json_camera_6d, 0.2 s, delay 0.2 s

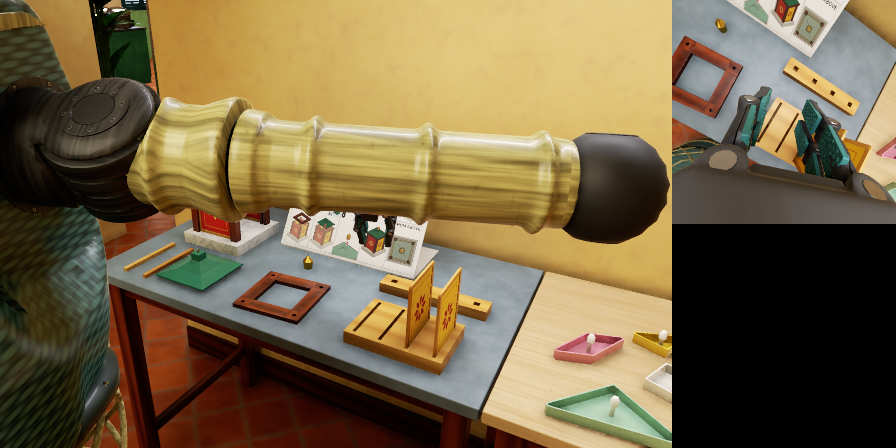R 85 16 1163, 11 62 78, 97 10 -22, 43. Base. Camera 718, 0 -91 -41
{"arm": {"position": [0.085, 0.016, 1.163], "rotation": [0.212, -0.779, 0.590, 0.971, 0.100, -0.218], "gripper": 0.043}, "base": [0.000, 0.000, 0.000]}

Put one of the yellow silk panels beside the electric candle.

{"arm": {"position": [0.146, 0.043, 1.116], "rotation": [0.374, -0.752, 0.542, 0.906, 0.171, -0.387], "gripper": 0.043}, "base": [0.000, 0.000, 0.000]}
